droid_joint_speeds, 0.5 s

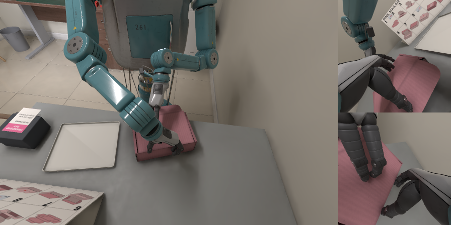R joints 75 5 -65 41 77 -67 -57, 612 -47 813, 5 -20 -98, 13 97 -19, 72, tips 14 2 124, 21 89 125, 4 90 125. L joints 40 7 -61 107 -5 -83 44, 475 -40 836, 20 0 -98, -92 34 -19, 96, tips 16 14 122, 21 -106 124, 4 -106 125. Torso joints 274. Base. Camera 854 -110 1333, -61 19 -77, 24 97 5

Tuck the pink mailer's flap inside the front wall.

[0.00, 0.00, 0.00, 0.00, 0.00, 0.00, 0.00, 0.25, 0.000, -0.007, 0.001, 0.000, 0.003, 0.000, 0.000, 0.002, 0.000, 0.00, 0.00, 0.00, 0.00, 0.00, 0.00, 0.00, 0.00, 0.000, 0.000, 0.000, 0.004, -0.025, -0.011, -0.001, -0.038, -0.012, 0.000, 0.000, 0.000, 0.000]
